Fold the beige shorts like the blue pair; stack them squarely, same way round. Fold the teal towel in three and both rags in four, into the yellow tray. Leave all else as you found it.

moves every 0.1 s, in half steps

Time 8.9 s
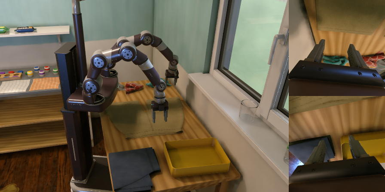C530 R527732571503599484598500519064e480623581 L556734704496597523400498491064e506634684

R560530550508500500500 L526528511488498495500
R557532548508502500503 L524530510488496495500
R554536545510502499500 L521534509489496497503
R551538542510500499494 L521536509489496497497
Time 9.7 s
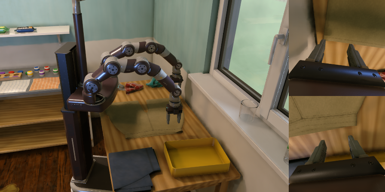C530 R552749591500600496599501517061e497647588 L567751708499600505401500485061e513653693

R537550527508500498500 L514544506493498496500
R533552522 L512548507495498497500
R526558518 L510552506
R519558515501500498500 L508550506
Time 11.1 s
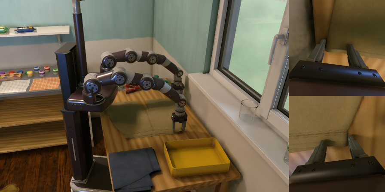C530 R561769598501600500599499517061e503672591 L572769711500600500401500484061e515674696

hold
hold
hold
R498500499 L498498499
R498502499 L498502499
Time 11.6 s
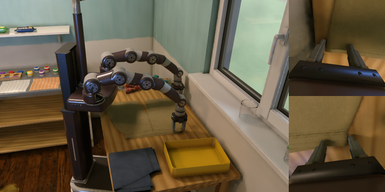C530 R561769598500600500599500517061e503672591 L572769711500600500401500484061e515674696

R498504499 L498504499
R498504499 L498504499
R498504499 L498504499
R498504499 L498504499
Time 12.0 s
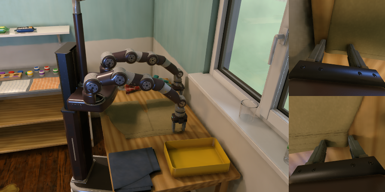C530 R561771598501600500599499517061e503673591 L572771711500600500401500484061e515676696

R498504499 L498504499
R498504499500500500497 L498504499
R498504499 L498504499500500500497
R498504499 L498506499500500500509
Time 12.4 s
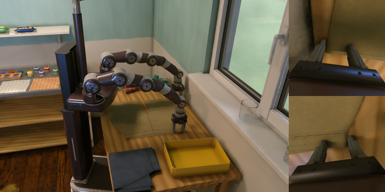C530 R561772598500600500599500517058e503675591 L572772711500600500401500484058e515677696

R498504499500500500491 L498504499500500500490
R498504499 L498504499499500498490
R499504498500500500503 L498504499501500498490
L499504498501500498503
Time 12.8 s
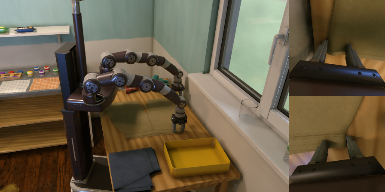C530 R561772598500600500599500516053e503676591 L572772710500600500401500484053e515677695

R498504499500500500490 L499504498500500500492
R498504499502500499490 L498504499500500500490
hold
hold
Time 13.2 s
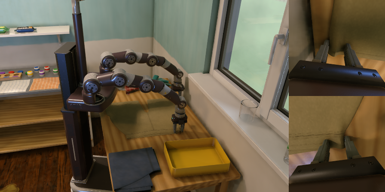C530 R561772598500600501599500516043e503676591 L572772710500600500401500484043e515678695

R498504499499500498492 L498504501499500498490
L498504501499500498490
hold
R499502498 L500504500502500499504
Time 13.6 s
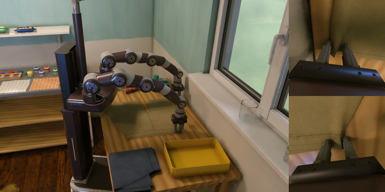C530 R561772598500600500599500516036e503676591 L572772711500600500401500483038e515677696

R499504498500500500492 L500504500502500499494
L498504499499500498490
hold
hold
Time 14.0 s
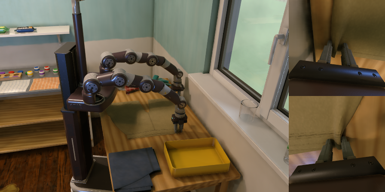C530 R561772598500600500599500516028e503676591 L572772710500600500401500483028e515677696

R498502499499500498492 L499504498502500499490
L499504498502500499490
R500504500 L500504500
L500504500499500498503
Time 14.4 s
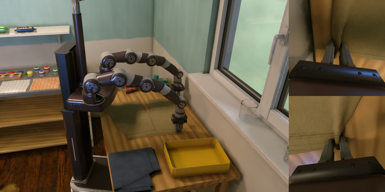C530 R561772598500600500599500516021e503676591 L572772710500600500401500483022e515677695

R499504498500500500492 L500504500499500498494
R498504499 L498504501500500500490
hold
hold
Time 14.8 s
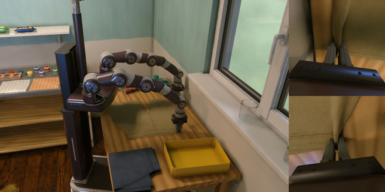C530 R561772598500600500599500516014e503676591 L572772710500600500401500483013e515678696

R498504499500500500493 L498504501502500499493
R498504499500500500493 L498504501502500499493
hold
hold
R495504497500500500495
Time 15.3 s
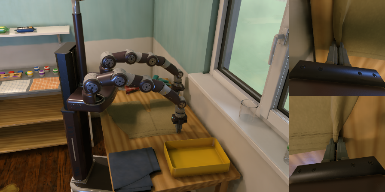C530 R562772598501600500599499516009e503676591 L572772710500600500401500483007e515678695

hold
hold
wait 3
R498506499
hold
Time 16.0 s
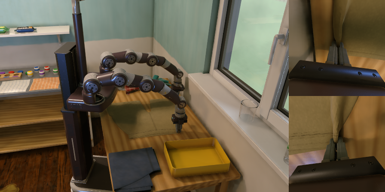C530 R562772598501600500599499516009e503676591 L572772710500600500401500483007e515678695

hold
hold
R495504497
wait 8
R496506499
hold
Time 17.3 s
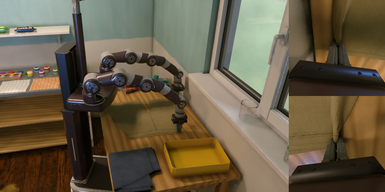C530 R562772598501600500599499516009e503676591 L572772710500600500401500483007e515678695

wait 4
R495504497
hold
hold
hold
R498506499
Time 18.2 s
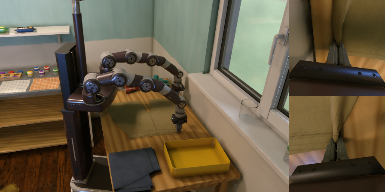C530 R561772598501600500599499516009e503675591 L572772710500600500401500483007e515677695

hold
hold
hold
R495504497
hold
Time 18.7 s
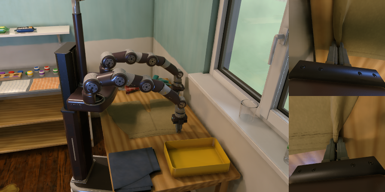C530 R561772598501600500599499516009e503676591 L572772710500600500401500483007e515678695

hold
hold
hold
hold
hold
R496506499
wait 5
R495504497
hold
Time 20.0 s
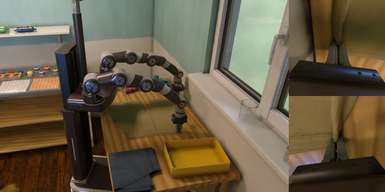C530 R561772598501600500599499516009e503676591 L572772710500600500401500483007e515678695

hold
hold
R498506499
hold
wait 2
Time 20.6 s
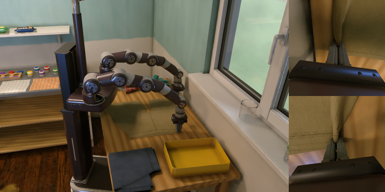C530 R562772598501600500599499516009e503676591 L572772710500600500401500483007e515678695

R496500499 L498494499
R494492500 L497480497
R492482500 L495462495
R490472501 L490448494
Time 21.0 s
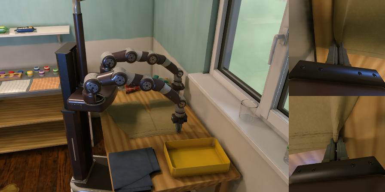C530 R561771598501600500599499516009e503673591 L572768710500600500401500483007e515672695

R489464499 L486436494499502498500
R487462498 L483430492
R484462496499500498500 L477428494501500498500
R482464497 L473430493501500496500
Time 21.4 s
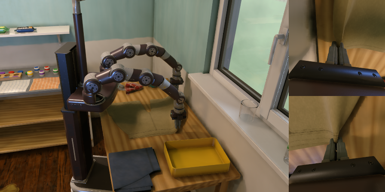C530 R559763598502600500599498516009e502664591 L568755709502600501401502484007e513656694

R482464495501500496500 L469432492501500496500
R480464495501500496500 L465434493501500496500
R477466494501500496500 L462436492501500496500
R477468494500500494500 L460440493501500496500
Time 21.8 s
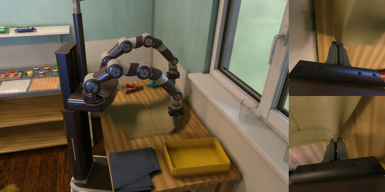C530 R555756598505600501598495516009e499653590 L561741708506600501401507484007e506638693

R477468492502500493500 L456440492501500496500
R475470493502500493500 L454442490500500494500
R473470493500500494500 L451444489500500494500
R471472494500500494500 L449448489501500496500
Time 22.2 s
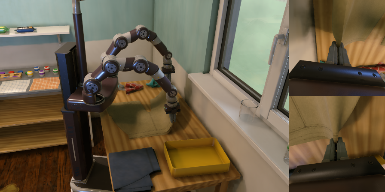C530 R550749597511599502598489517009e494643589 L552729706512599502402512484007e496624691

R469474494500500494500 L445452489503500495500
R469476492501500496500 L443454489502500493500
R469478492503500495500 L442456487500500494500
R469478492502500493500 L440460488501500496500
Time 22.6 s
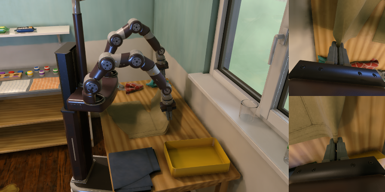C530 R545745596515599503597485517009e488635588 L542720704516599503403517484007e484613688

R464480491500500494500 L436464487501500496500
R464484491501500496500 L436468487501500496500
R464486491501500496500 L434474488501500496500
R464488491500502494500 L434478488501500496500
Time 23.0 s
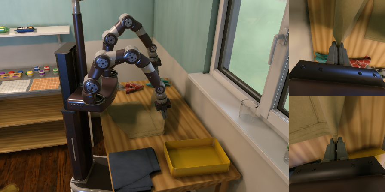C530 R537740594520598504597480517009e482629587 L527713701521598504404521484007e471604685

R464490491500502494500 L434482486501500496500
R464492491500500494500 L432484486500500494500
R466494491500500494500 L438488488500500494500
R471496492501500496500 L445492489501500496500
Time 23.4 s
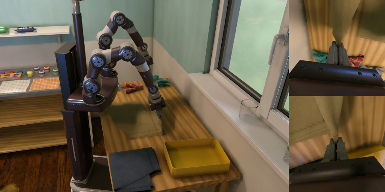C530 R529739593525597504595474516009e477624586 L513710699526596504405527485007e457600681

R477498494501500498500 L458496491501500498500
R484498496501500498500 L472496496
R491498498499500498500 L485498498
hold
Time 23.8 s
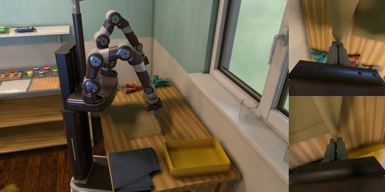C530 R526739592527596505595473516009e474623586 L506709698528596505405528485006e451599679

hold
R499498498 L498498501
hold
hold
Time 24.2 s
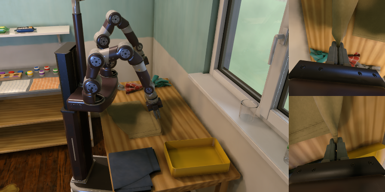C530 R526739592527596505595473516009e474623586 L506709698527596505405528485006e451599680

hold
hold
hold
hold
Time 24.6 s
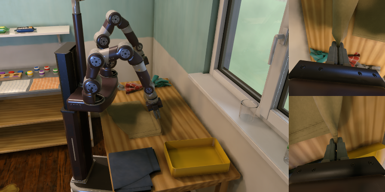C530 R526739592527596505595473516009e474623586 L506709698527596505405528485006e451599680

hold
hold
hold
hold
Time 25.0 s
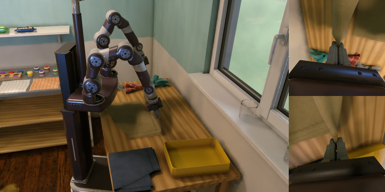C530 R526739592527596505595473516009e474623586 L506709698527596505405528485006e451599680

hold
hold
hold
hold
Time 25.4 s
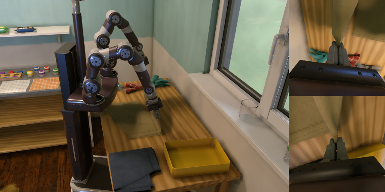C530 R526739592527596505595473516009e474623586 L506709698527596505405528485006e451599680

hold
hold
hold
hold
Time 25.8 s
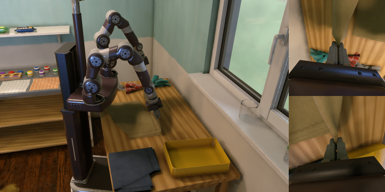C530 R526739592527596505595473516009e474623586 L506709698527596505405528485006e451599680

hold
hold
hold
hold
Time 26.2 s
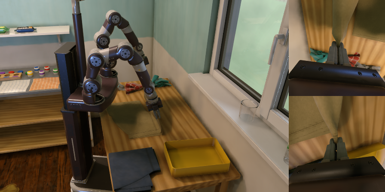C530 R526739592527596505595473516009e474623586 L506709698527596505405528485006e451599680

L499498498
R499498498 L501498498 B499500501
R503498497 L505498496 B498499502
R503498495500502500500 L507496496 B497499503
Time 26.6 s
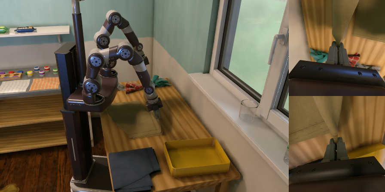C530 R526739592527596505595473516009e474623586 L507709698527596505405528485006e451599680

R504498493 L509496495499502498500 B496499503
R507498494 L512498497 B494499504
R509498493500502500500 L515498496500502500500 B493499505
R508498491 L517498493 B493498506
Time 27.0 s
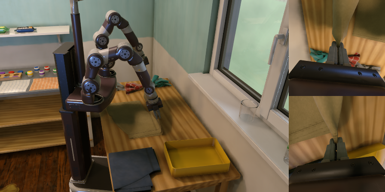C530 R526739592526596505595473516009e473624586 L507709698527596505405528485006e451599680

R512498490499504498500 L521498492500504500500 B492498507
R513500488 L524496491 B491498508
R513498488500504500500 L526496490499504498500 B491498508
R515496487500504500500 L528498490 B490498509
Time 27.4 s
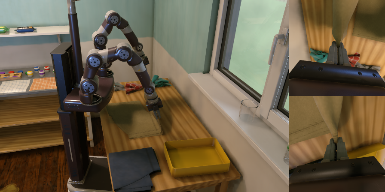C530 R526739592527596505595473516009e472625586 L507709698527596505405528485006e450600681

R517498487500504500500 L530498489500504500500 B489497509
R517500487500504500500 L532498489500504500500 B487497510
R518498484499504498500 L534496486501504498500 B487497511
R518496484499504498500 L535496486501506498500 B487497511
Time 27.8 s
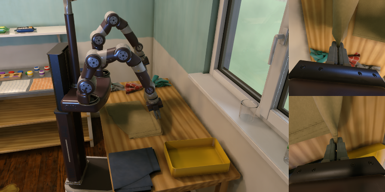C530 R527739592527596505595473516009e470626585 L507709698527596505405528485006e448601682

R520496484500504500500 L538498487 B486497511
R522498483500506500500 L540500487500504500500 B485497512
R522498483499506498500 L540496487499506498500 B485496513
R524498483499506498500 L542496486499506498500 B485496513
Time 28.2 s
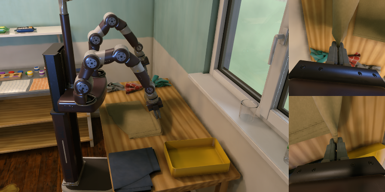C530 R527739592527596504595473516009e468627585 L507709698527596505405528485006e445603682

R522498481500504500500 L541496484499506498500 B484496513
R526498480500504500500 L544498486500506500500 B484496514
R524498481499506498500 L544498486500506500500e535510498 B484496514
R526498480499506498500 L546498485499506498500 B483496514
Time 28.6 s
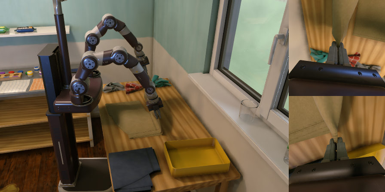C530 R527739592527596505595473516009e466629585 L507709698527596505405527485006e443606682

R526498482502506499500 L544498486499506498500 B483497513
R524498481502506499500 L543498484499506498500 B483497514
R526496480499506498500 L546496485499504498500 B484496514
R526496482499506498500 L546496485499504498500 B484496514
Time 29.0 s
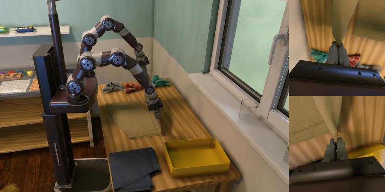C530 R527739592527596505595473516009e463632584 L507709698527596505405528485006e440609682

R526498480500506500500 L545498483500506500500 B484496514
R524498481500504500500 L546498485500506500500 B483496514
R522498483499504498500 L544496486499506498500 B484496513
R522496483499506498500 L540496487499506498500 B484496513
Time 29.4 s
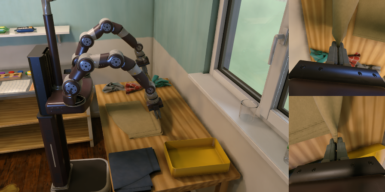C530 R527739592527596505595472516009e461634583 L507709697527596505405527485006e437613682

R524498483500506500500 L540498487499506498500 B485496513
R522498483500506500500 L540498487 B485497512
R522498483 L542498486501504498500 B485497512
R520496484499504498500 L536498488501506498500 B486497511
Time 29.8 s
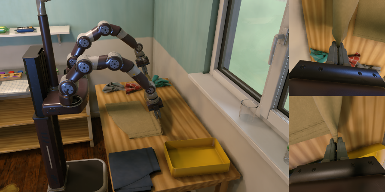C530 R527739592527596505595473516009e458637583 L507710697527596505405528485006e434617681

R518496484499504498500 L534496488 B487497511
R519500486500504500500 L534496488500504500500 B488497511
R519498486500504500500 L533498491500504500500 B488497510
R517498487500504500500 L533498491499504498500 B488497509
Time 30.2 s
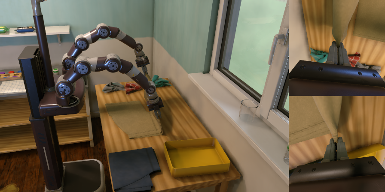C530 R527739592527596505595473516009e456640582 L508709698527596505405527485006e432622681

R513496488499504498500 L526498490499504498500 B489497509
R511496488499504498500 L524496491 B491498508
R512498490 L523498492500502500500 B492498507
R512500492500502500500 L521500494500504500500 B492498507
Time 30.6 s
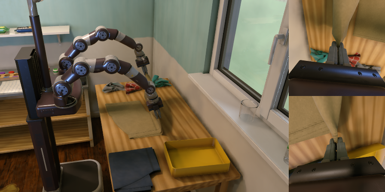C530 R527738592527596505595472516009e455642581 L508709697527596505405528484006e430626680

R510498493 L517498495 B493499506
R509494493500502500500 L513494494 B494499505
R505498495500502500500 L511496495499502498500 B495499504
R503500495 L510498497 B496499504
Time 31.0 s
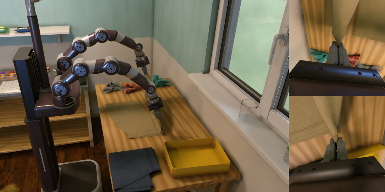C530 R527739592527596505595473516009e454643581 L507709698527596505405528485006e429628680

R505498496 L508498498 B497499503
R503496497500502500500 L504498499 B498499502
hold
L498498499
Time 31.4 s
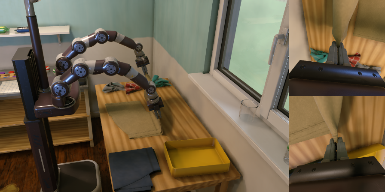C530 R527739592527596505595473516009e454644581 L507709698528596505405528484006e428629680

hold
hold
hold
hold
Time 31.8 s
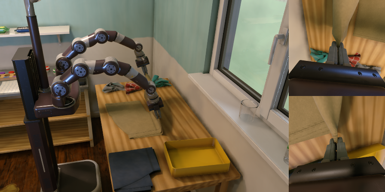C530 R527739592527596505595473516009e454644581 L507709698528596505405528484006e428629679

hold
hold
hold
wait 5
R493498498499500498500 L489498497
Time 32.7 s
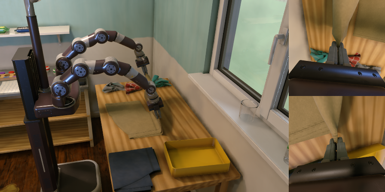C530 R527739592527596505595473516009e454644581 L507709698528596505405528484006e428629679

R487498498501500496500 L476498496501500498500
R478496496500500494500 L463498494502500493500
R471498494500500492500 L452498493504500493500
R467500493500500492500 L443500491504500493500
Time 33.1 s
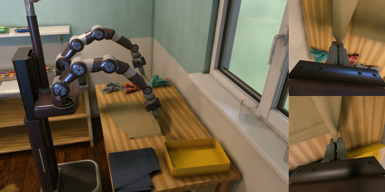C530 R524739591531595505594468516009e451640581 L501710697531595507407532485006e422622678

R465502493501502489500 L438504488504500491500
R465502493501502489500 L438506488504500491500
R465502493499500490500 L441508490504500491500
R467504493499500490500 L441510490504500491500
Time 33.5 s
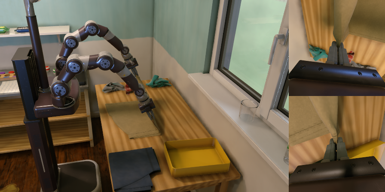C530 R516739590539592506591461515009e446635580 L488711694539592509409540486006e413614676

R467508493501500487500 L441512490504498491500
R467510493502500487500 L443518489503498489500
R469512492502500487500 L445526489504500486500
R471516492501500487500 L447530490504500486500
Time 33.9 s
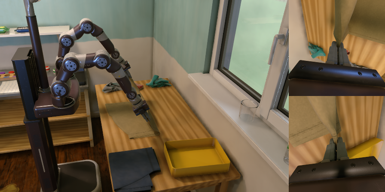C530 R510742589547588507586452515009e442633579 L476716692547587512414548487006e406611674

R473518491501500487500 L447534490503500489500
R473518493500502485500 L450536491503500489500
R473520493502502485500 L452538491505500488500
R476520494501500487500 L454538492505500488500
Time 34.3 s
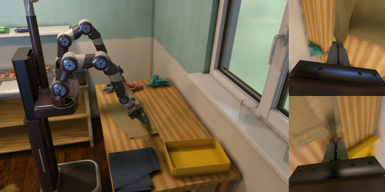C530 R504746588556582508581443514009e441636579 L465724690555582515418557488006e405613674

R476520494501500489500 L454540492504500491490
R477522494501500489500 L459544493504500491500
R477524494501500489500 L459548493503500489500
R480526495501500489500 L462548492503500489500
